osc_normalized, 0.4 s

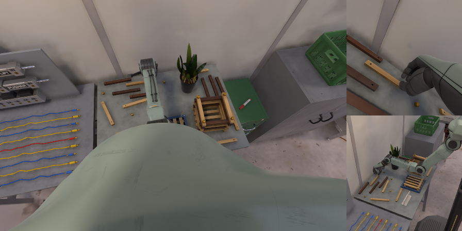R 774 24 65, 0 0 -100, 100 1 0, 12, tips 23 54 146, 27 85 150, 5 85 150, -14 48 80. Base. Camera 91 -12 878, 43 -8 -90, -19 -98 0

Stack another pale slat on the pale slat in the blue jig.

[-0.034, -0.028, -0.082, 0.000, 0.000, 0.000, 0.88, 0.002, 0.011, -0.005, 0.000, 0.000, 0.000, 0.000, 0.000, 0.000, 0.000, 0.000, 0.000, 0.000, 0.000, 0.000]
